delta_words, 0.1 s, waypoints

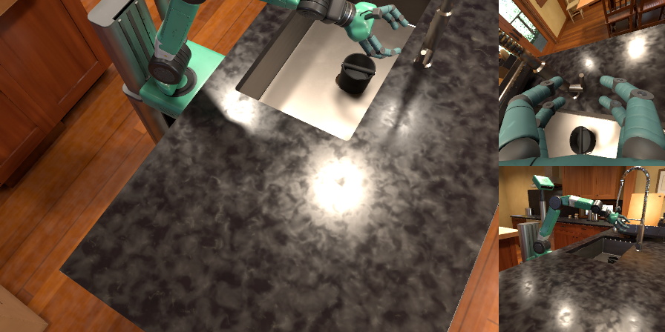R 307 863 784, 85 52 -5, -30 40 -87, 56, tips 19 -36 146, 18 36 147, -18 36 147, -18 -36 147. Camera 1991, -8 89 44, 100 9 0

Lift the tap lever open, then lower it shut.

done
